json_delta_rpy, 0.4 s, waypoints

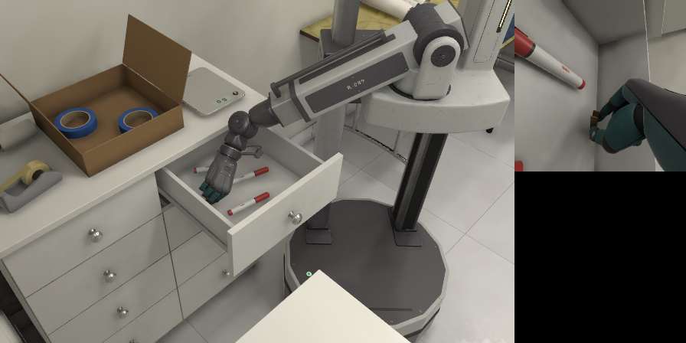R 191 -548 33, 2 -56 -83, 100 5 -1, 0, tips 14 38 122, 16 63 122, 7 36 86, -9 31 78, -18 32 70. Camera 1121 -397 1025, -73 -1 -69, -2 100 1

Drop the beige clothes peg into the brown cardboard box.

{"arm": {"position": {"x": -1.2, "y": 0.9, "z": 71.2}, "rotation": {"roll": 9.5, "pitch": 0.3, "yaw": 0.0}, "thumb": {"thumb_x": 1.7, "thumb_y": 9.9, "thumb_z": -4.0}, "index": {"index_x": 2.1, "index_y": -10.3, "index_z": -2.2}, "middle": {"middle_x": 0.0, "middle_y": -2.6, "middle_z": -6.0}, "ring": {"ring_x": 0.1, "ring_y": -1.7, "ring_z": -6.3}, "little": {"little_x": 2.6, "little_y": -0.9, "little_z": -6.6}}}
